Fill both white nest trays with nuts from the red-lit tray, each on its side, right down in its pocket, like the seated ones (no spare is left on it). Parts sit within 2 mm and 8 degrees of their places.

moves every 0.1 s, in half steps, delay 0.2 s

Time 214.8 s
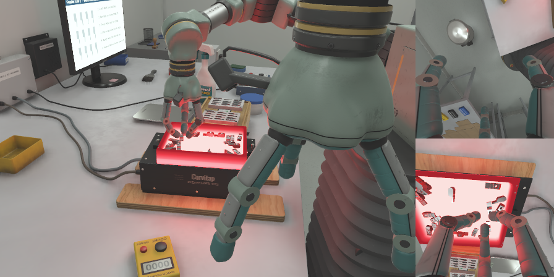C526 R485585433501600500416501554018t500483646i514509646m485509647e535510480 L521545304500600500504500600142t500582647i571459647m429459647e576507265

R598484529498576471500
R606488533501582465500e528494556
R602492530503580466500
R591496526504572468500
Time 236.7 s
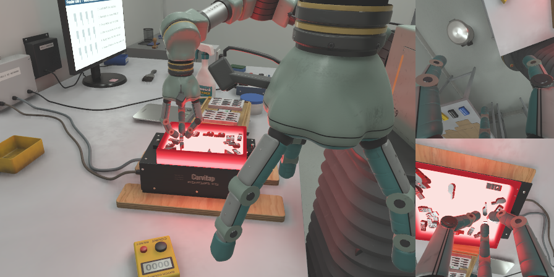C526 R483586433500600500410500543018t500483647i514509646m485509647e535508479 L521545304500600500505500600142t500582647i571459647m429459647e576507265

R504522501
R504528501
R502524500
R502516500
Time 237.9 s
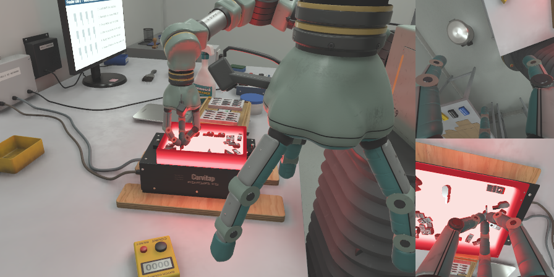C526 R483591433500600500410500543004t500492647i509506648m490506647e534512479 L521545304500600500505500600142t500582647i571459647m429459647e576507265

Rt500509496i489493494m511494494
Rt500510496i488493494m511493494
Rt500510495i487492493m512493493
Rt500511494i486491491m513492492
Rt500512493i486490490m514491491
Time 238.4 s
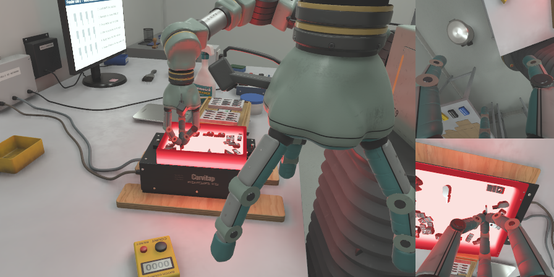C526 R483591433500600500410500543001t500493647i507506648m492505647e534512479 L521545304500600500504500600142t500582647i571459647m429459647e576507265

Ri485490490m515491491
R502500502
R502494502
R502484502
R504472501
R504460501t500509495i490492493m511494493
R504462501
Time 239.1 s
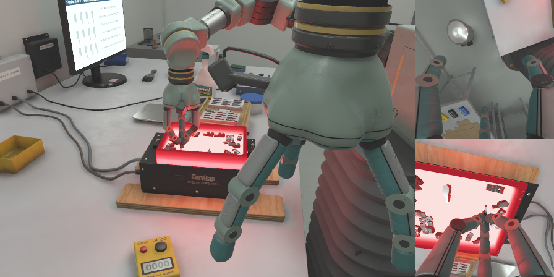C526 R483590433500600500410500543000t500493647i506506647m492504647e534511479 L521545304500600500504500600142t500582647i571459647m429459647e576507265

R504466503
R502476502
R502484502
hold
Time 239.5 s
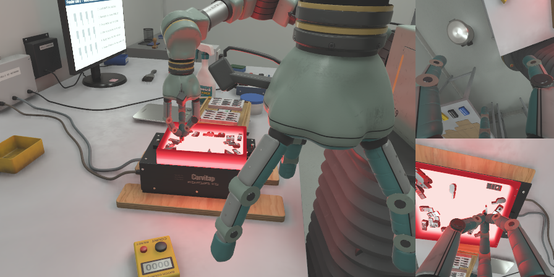C526 R484584433500600500410500543000t500493647i506506647m492504647e535508479 L521545304500600500504500600142t500582647i571459647m429459647e576507265

hold
hold
hold
R506494509500518500500
R511492518500538500500
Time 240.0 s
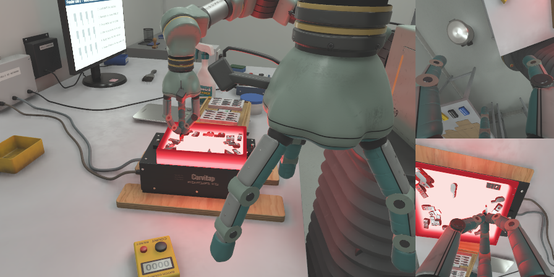C526 R483583433500600500410500543000t500493647i506506647m492504647e535507479 L521545304500600500504500600142t500582647i571459647m429459647e576507265

R518492532500564500500
R524494543500584500500
R528496552500602500500
R530498557500614500500
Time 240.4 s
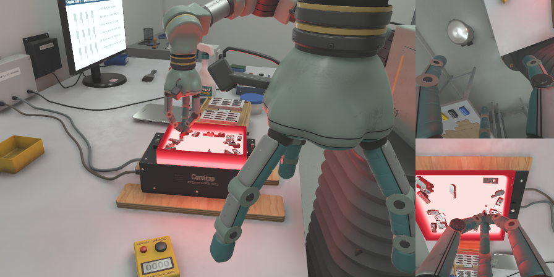C526 R485582436500600500422500562000t500493647i506506647m492504647e536506481 L521545304500600500504500600142t500582647i571459647m429459647e576507265

R529498559500622500500t500510494i489491492m512493492
R529498559500624500500t500512494i487490491m514492491
R531498559500626500500t500513493i486489490m515491490e526494546
R531500559500626500500
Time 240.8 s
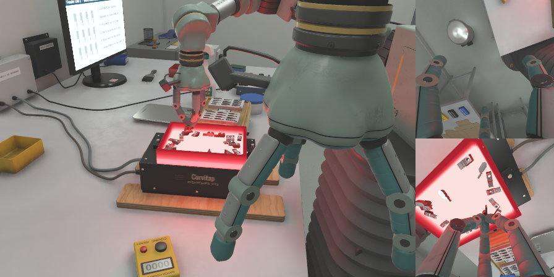C526 R489582444500600500474500597000t500493647i506506647m492504647e540505489 L521545304500600500505500600142t500582647i571459647m429459647e576507265

R533502559500626500500
R531502559500624500500
R531502559500624500500
R531502559500624500500
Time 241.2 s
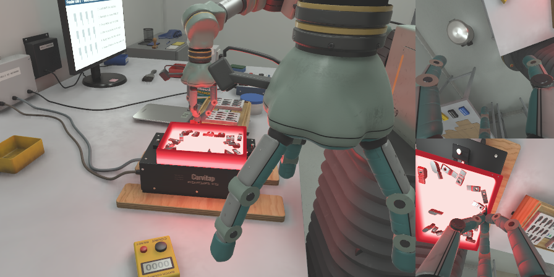C526 R494583454500600500543500590000t500493647i506506647m492504647e545504498 L521545304500600500504500600142t500582647i571459647m429459647e576507265

R531502559500626498500
R531504559500626498500
R531504559500626500500
R531506559500624500500e535506541
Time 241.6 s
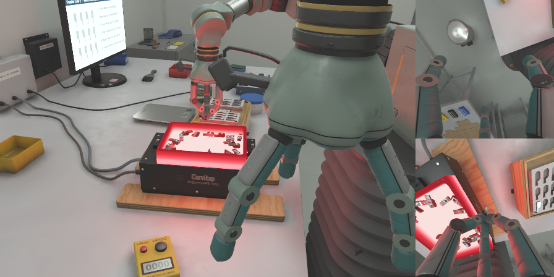C526 R499583463500600500591500542000t500493647i506506647m492504647e551505506 L521545304500600500504500600142t500582647i571459647m429459647e576507265

R531506559500624500500
R531506559500624500500
R531506559500626500500e535532548
R532506557500626500500
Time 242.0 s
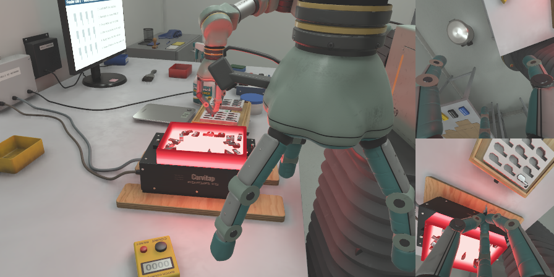C526 R504585473500600500596500473000t500493647i506506647m492504647e557506514 L521545304500600500504500600142t500582647i571459647m429459647e576507265

R532508557500626498500
R531510559500624498500
R531512559500624498500
R530514557500624500500
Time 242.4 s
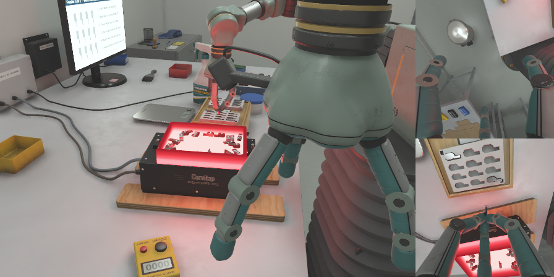C526 R509586482500600500556500417000t500493647i506506647m492504647e564511522 L521545305500600500504500600142t500582647i571459647m429459647e576507265

R532516557500624500500
R530518557500624500500
R528520552502614500500e537524528
R526522546500600500500e532520523
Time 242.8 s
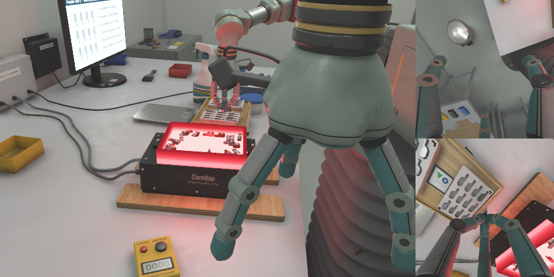C526 R513589491500600499490499401000t500493647i506506647m492504647e571516528 L521545305500600500504500600142t500582647i571459647m429459647e576507265

R521524537500580500500
R515522527500560500500
R511520516500538500500
R506516509500522500500
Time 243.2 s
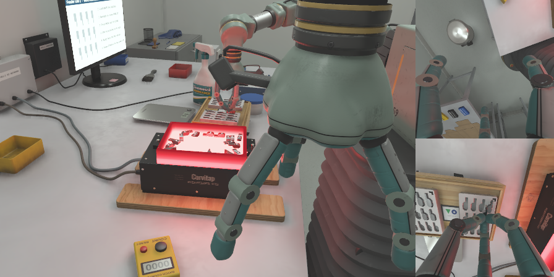C526 R517593499500600499439499420000t500493647i506506647m492504647e578520532 L521545305500600500504500600142t500582647i571459647m429459647e576507265

hold
hold
hold
hold
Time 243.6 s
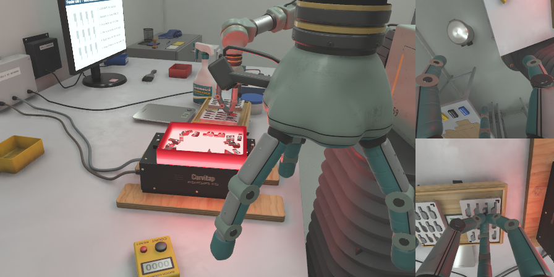C526 R518596500500600500429500429000t500493647i506506647m492504647e579522534 L521545305500600500504500600142t500582647i571459647m429459647e576507265

hold
hold
R502498498
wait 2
R502500498502498500500
R502504498
R502508498
R502508498
R502508500
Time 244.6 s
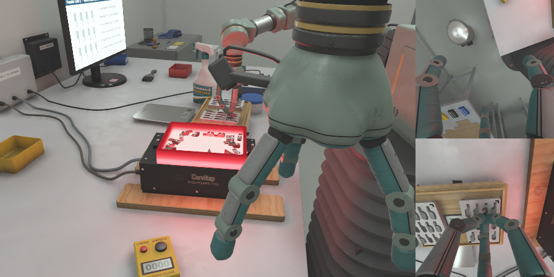C526 R518596500500600500430500429000t500493647i506506647m492504647e579522533 L521545305500600500504500600142t500582647i571459647m429459647e576507265

R502508500
R502506500
R502504500
hold
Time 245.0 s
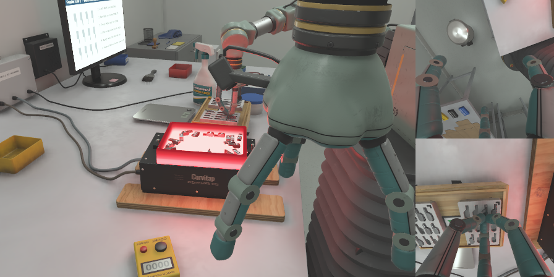C526 R518598500500600500430500429000t500493647i506506647m492504647e578523533 L521545305500600500504500600142t500582647i571459647m429459647e576507265

hold
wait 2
Rt500508495i491492493m511494493
Rt500500498i499497497m502499497
Rt500494499i505500499m496502499
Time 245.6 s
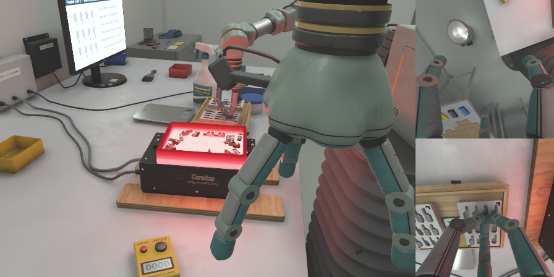C526 R518599500500600500430500429000t500493647i506506647m492504647e578523533 L521545305500600500504500600142t500582647i571459647m429459647e576507265

Rt500493500i506501500m495503500
Ri506502501
Ri503502501m498502501
Ri501501500
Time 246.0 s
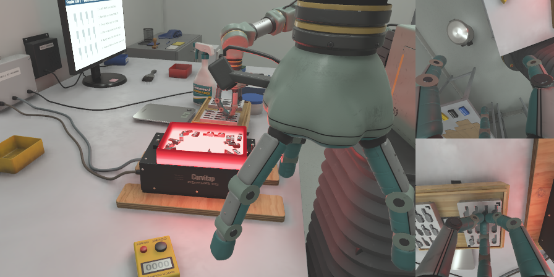C526 R518599500500600500430500429006t500488646i509505646m490505646e578523533 L521545305500600500504500600142t500582647i571459647m429459647e576507265

Rt500497500i502502500m497502500
R502494500
R502490498i502501500m498501500
R502480498
R501468494500496500500
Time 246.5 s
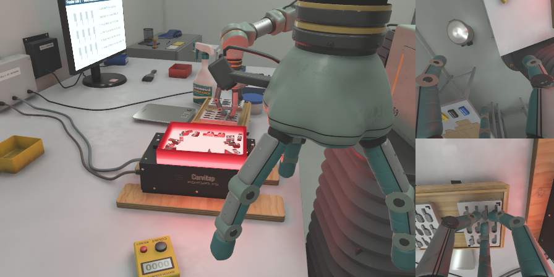C526 R518599500500600500430500429016t500484647i513508647m486508647e578523533 L521545305500600500504500600142t500582647i571459647m429459647e576507265

R496446467504474499500
R493428433509448496500
R489428400512422492500
R487440379514408489500e408432419
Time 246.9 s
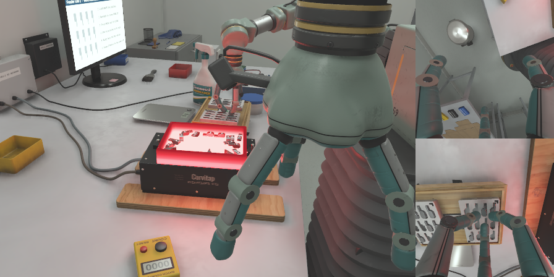C526 R518594499500600501433500426018t500483647i514508647m485508647e578521533 L521545305500600500504500600142t500582647i571459647m429459647e576507265

R485456367515398485500e399430401
R484468362514396482500
R484476362512394480500
R486482365510396480500
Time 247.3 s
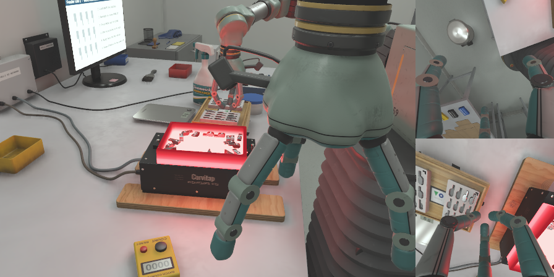C526 R515584481503600509474509404018t500483647i514508647m485508647e565510522 L521545305500600500504500600142t500582647i571459647m429459647e576507265

R487488377508406479500
R491494390506418479500
R492500415505434483500
R494504436503450486500
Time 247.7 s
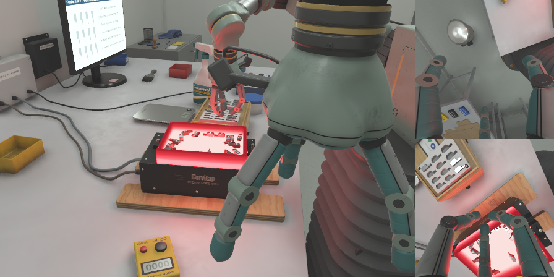C526 R512581460507598519532516407018t500483647i514508647m485508647e550503503 L521545304500600500505500600142t500582647i571459647m429459647e576507265

R497506461502468490500
R498504477501482494500
hold
R502500498500496500500
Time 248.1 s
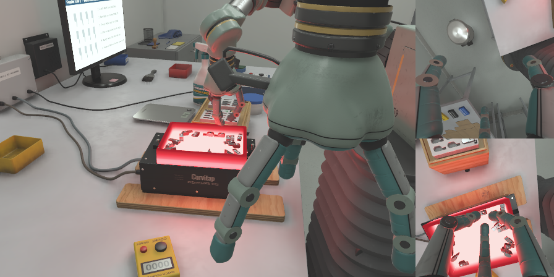C526 R510582448509597524561513422018t500483647i514508647m485508647e542501490 L521545304500600500504500600142t500582647i571459647m429459647e576507265

hold
hold
hold
hold
